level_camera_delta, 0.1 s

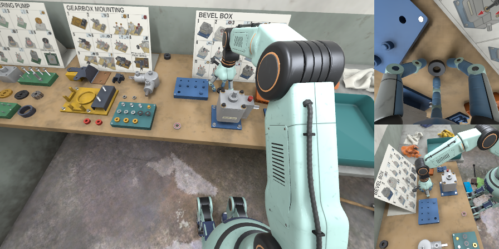R 173 544 554, 0 100 0, 100 0 8, 48, tips 0 -32 146, 28 16 146, -27 16 146. Camera 560, 0 85 53, 100 0 0

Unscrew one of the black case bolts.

R500495500t500500500i500500500m500500500
